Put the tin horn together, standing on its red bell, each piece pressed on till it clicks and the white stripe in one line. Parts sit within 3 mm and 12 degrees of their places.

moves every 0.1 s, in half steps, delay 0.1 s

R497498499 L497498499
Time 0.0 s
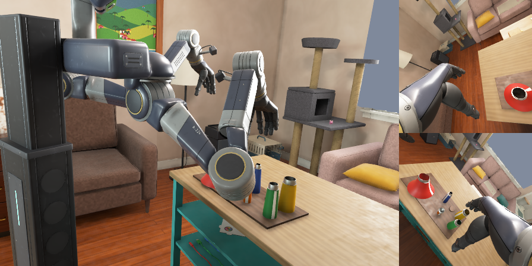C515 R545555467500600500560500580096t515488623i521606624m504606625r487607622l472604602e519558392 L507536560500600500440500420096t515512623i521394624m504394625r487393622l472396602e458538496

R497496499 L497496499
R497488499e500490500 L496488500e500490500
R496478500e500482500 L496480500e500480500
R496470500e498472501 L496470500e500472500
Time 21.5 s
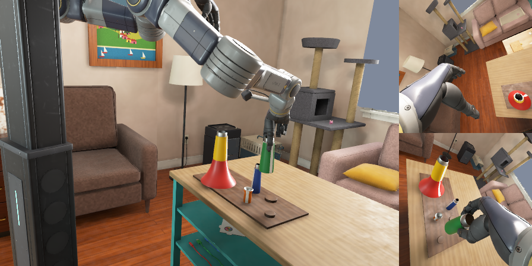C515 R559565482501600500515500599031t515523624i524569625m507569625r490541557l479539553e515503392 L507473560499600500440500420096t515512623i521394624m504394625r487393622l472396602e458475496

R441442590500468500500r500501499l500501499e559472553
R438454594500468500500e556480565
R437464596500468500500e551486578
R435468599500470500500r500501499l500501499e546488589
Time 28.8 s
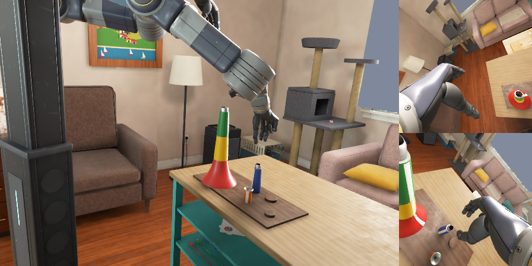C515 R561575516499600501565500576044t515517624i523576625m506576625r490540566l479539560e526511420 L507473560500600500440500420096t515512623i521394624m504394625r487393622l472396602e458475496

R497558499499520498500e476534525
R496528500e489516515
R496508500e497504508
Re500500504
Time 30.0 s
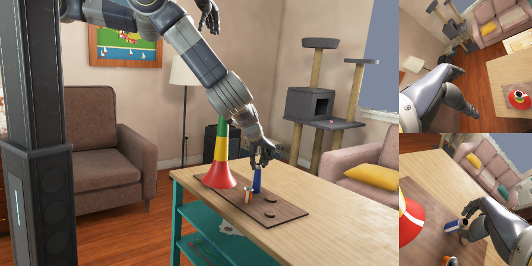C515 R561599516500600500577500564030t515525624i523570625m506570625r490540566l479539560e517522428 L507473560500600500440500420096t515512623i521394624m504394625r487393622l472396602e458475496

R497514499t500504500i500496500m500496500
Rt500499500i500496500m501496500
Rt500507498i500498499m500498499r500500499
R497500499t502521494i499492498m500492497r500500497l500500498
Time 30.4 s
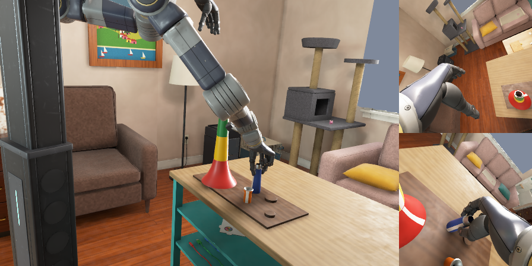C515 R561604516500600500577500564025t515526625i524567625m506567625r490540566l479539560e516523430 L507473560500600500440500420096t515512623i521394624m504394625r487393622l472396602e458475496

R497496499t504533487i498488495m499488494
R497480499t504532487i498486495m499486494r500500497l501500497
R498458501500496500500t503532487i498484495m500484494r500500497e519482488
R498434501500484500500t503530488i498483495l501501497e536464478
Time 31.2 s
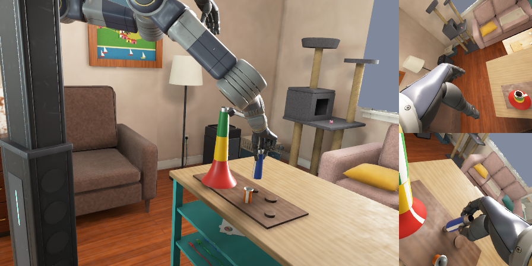C515 R561587516501600500561500580022t516530624i524566625m506566625r491540560l479540555e525512422 L507473560500600500440500420096t515512623i521394624m504394625r487393622l472396602e458475496

R496406500501438502500
R494404502501438502500l500501498
R490402507500436500500r499501498
R486402508501436502500
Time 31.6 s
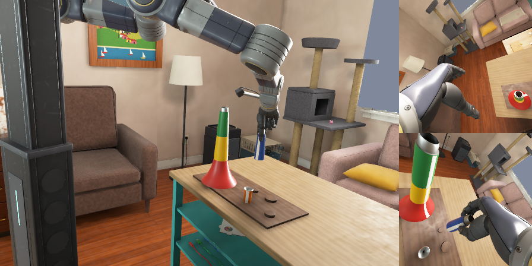C515 R561567515500600499519501598021t515530624i524566625m506566625r491541557l479540552e535493419 L507473560500600500440500420096t515512623i521394624m504394625r487393622l472396602e458475496

R482404510501436502500
R481408510501438502500e519466535
R476410515501438502500e519464546
R470412517500438500500e518462553
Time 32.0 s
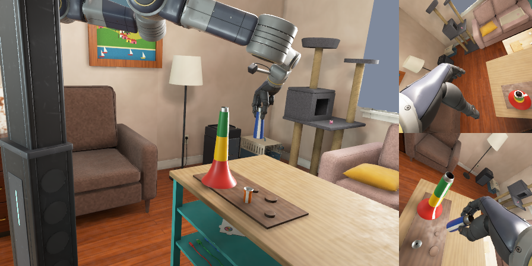C515 R558547517500600499472501596021t515530624i524566625m506566625r490542556l478541551e539487423 L507473560500600500440500420096t515512623i521394624m504394625r487393622l472396602e458475496

R461416521500438500500e516464563
R451426527500438500500e512464569
R440436532500438500500e508466575
R431450536500438500500e503472584
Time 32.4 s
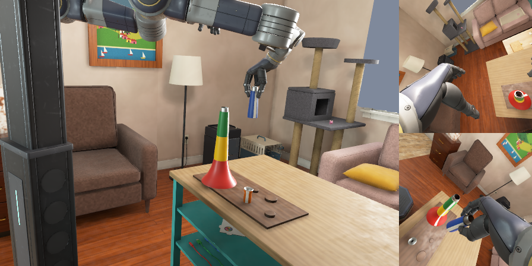C515 R551529522501600500431500573021t515530624i524566625m506566625r490542556l478541551e542479435 L507473560500600500440500420096t515512623i521394624m504394625r487393622l472396602e458475496

R424464541498440501500e495480591
R423472544498440501500e487482592
R426476540500444500500e483484588
R440490532500462500500e483494562
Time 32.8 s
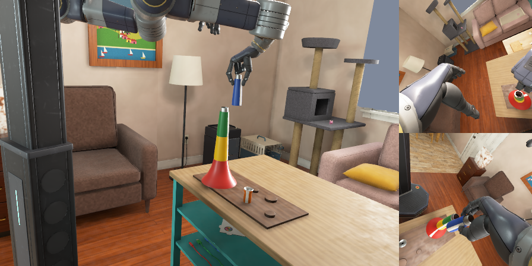C515 R536520531500600500406500534021t515530624i524566625m506566625r490542556l478541551e541474453 L507473560500600500440500420096t515512623i521394624m504394625r487393622l472396602e458475496

R458502520500482500500e489500540
R479506507500494500500
R491502499500498500500
hold
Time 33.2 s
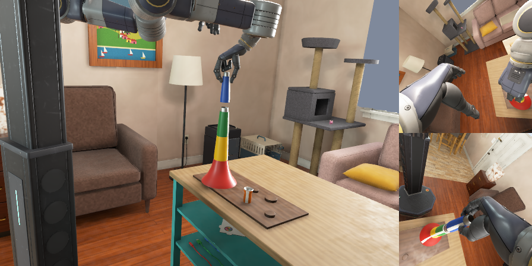C515 R526520537500600500401500515021t515530624i524566625m506566625r490542556l478541551e539473462 L507473561500600500440500420096t515512623i521394624m504394625r487393622l472396602e458475495

R497498499
R498500501
R501508502501496502500
R503518501500492504500
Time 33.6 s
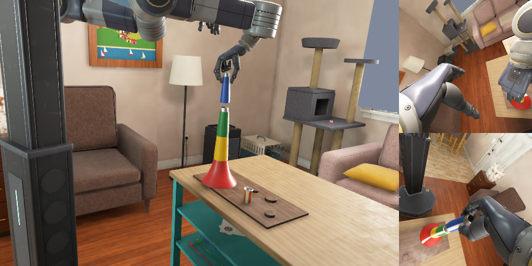C515 R527520536500600500401500515021t515530624i524566625m506566625r490542556l478541551e539473462 L507473560499600500440500420096t515512623i521394624m504394625r487393622l472396602e458475495

R502520499
R499516498
R497514499
R497514499
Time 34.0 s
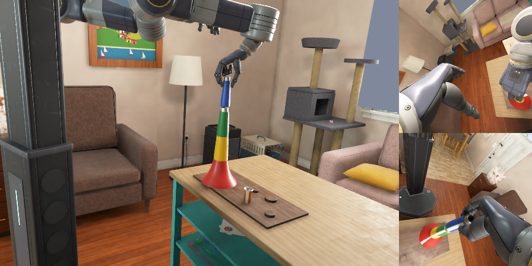C515 R528524537498600500401498512021t515530624i524566625m506566625r490542556l478541551e538475464 L507473561500600500440500420096t515512623i521394624m504394625r487393622l472396602e458475495

R495516498
R496520500
R496522500
R497524499
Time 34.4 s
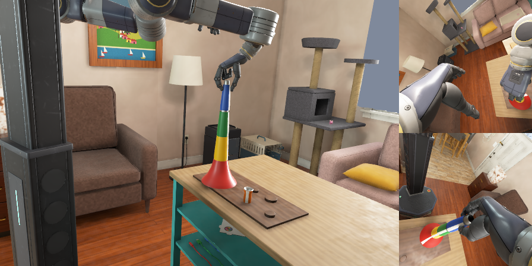C515 R528528537498600500401498512021t515530624i524566625m506566625r490542556l478541551e538478464 L507473560500600500440500420096t515512623i521394624m504394625r487393622l472396602e458475495

R497528499
R499534498500500500500e497510503
R500536500
R502530499
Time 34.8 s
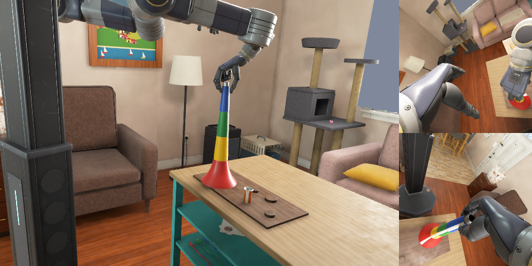C515 R527529537498600501401497512021t515530624i524566625m505566624r490542556l478541551e538478464 L506473560500600500440500420096t515512623i521394624m504394625r487393622l472396602e458475495

R500512500
R500496500
R497490499
R497486497
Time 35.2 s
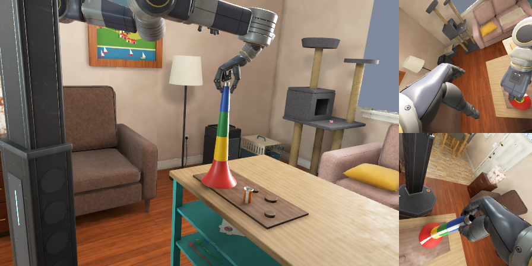C515 R528529537498600500401498511021t515530624i524566625m505566624r490542556l478541551e538478464 L507473560500600500440500420096t515512623i521394624m504394625r487393622l472396602e458475496

R494486496
hold
hold
hold
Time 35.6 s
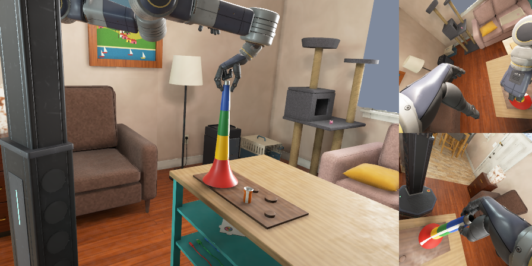C515 R528528537498600500401498512021t515530624i524566625m505566624r490542556l478541551e538477463 L507473560500600500440500420096t515512623i521394624m504394625r487393622l472396602e458475495

hold
hold
hold
hold
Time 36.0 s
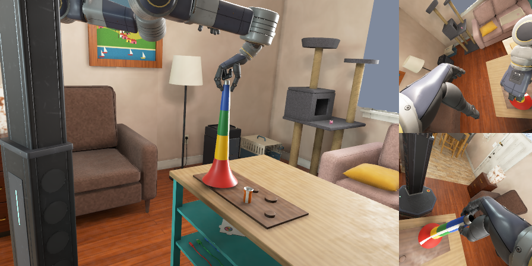C515 R528528537498600500401498512021t515530624i524566625m505566625r490542556l478541551e538477463 L507473560499600500440500420096t515512623i521394624m504394625r487393622l472396602e458475495

hold
R496504500t502520494i498490498m500491497r500501500l500501500
R496512500t500503500i500498500m500498500r500501500l500501500
R495510498t500499500i500501500m500501500r500499500l500499500
